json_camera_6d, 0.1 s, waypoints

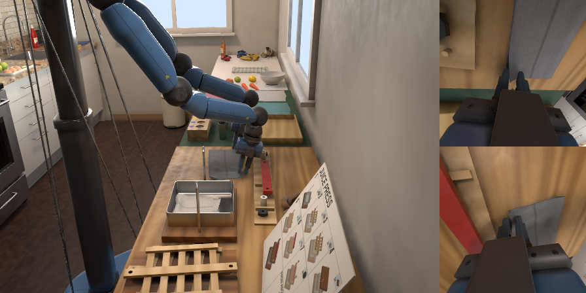R 89 90 1509, -22 89 40, -98 -20 -9, 16. L 76 -1 1725, -22 89 39, -97 -20 -9, 20. Base. Camera 709, -3 -92 -40
{"right": {"position": [0.089, 0.090, 1.509], "rotation": [0.003, 0.406, -0.914, -0.976, -0.200, -0.091], "gripper": 0.016}, "left": {"position": [0.076, -0.001, 1.725], "rotation": [0.004, 0.405, -0.914, -0.975, -0.202, -0.094], "gripper": 0.020}, "base": [0.000, 0.000, 0.000]}

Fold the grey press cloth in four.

{"right": {"position": [0.096, 0.093, 1.505], "rotation": [0.003, 0.403, -0.915, -0.984, -0.163, -0.075], "gripper": 0.021}, "left": {"position": [0.087, -0.001, 1.726], "rotation": [0.004, 0.398, -0.917, -0.982, -0.170, -0.078], "gripper": 0.024}, "base": [0.000, 0.000, 0.000]}
